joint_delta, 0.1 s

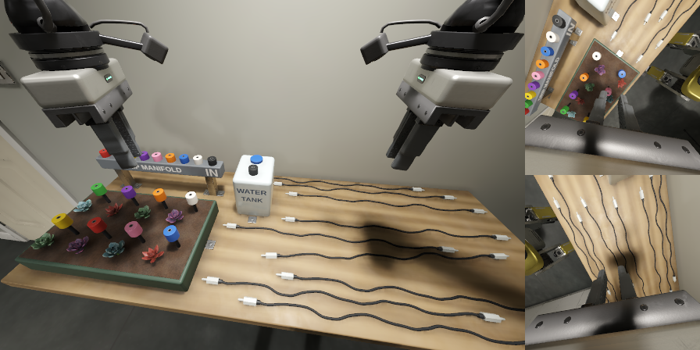R joints 147 49 -123 113 -53 89 -22, 359 -211 279, 0 1 -100, 97 -26 0, 21. L joints 138 51 -112 112 -57 94 -18, 362 208 279, 0 -1 -100, -97 -26 0, 21. Torso joints 415. Base. Head 0 40. Camera 125 0 438, 77 0 -64, 0 -100 0

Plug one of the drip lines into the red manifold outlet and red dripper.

R500499500500500500501500 L500501500501500500500500 B500500432 E500500
